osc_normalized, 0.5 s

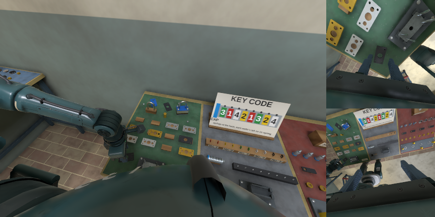R 336 -245 1371, 0 0 -100, 0 -100 0, 110. L 278 221 901, 1 0 -100, -93 -38 0, 46. Base. Head 14 48. Camera 106 19 1411, 65 16 -74, 24 -97 0

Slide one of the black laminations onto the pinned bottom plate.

[0.000, 0.000, 0.000, 0.000, 0.000, 0.000, -1.00, 0.003, 0.023, -0.014, 0.005, 0.002, 0.015, 0.17, 0.000, 0.000, 0.000, 0.000, 0.000]
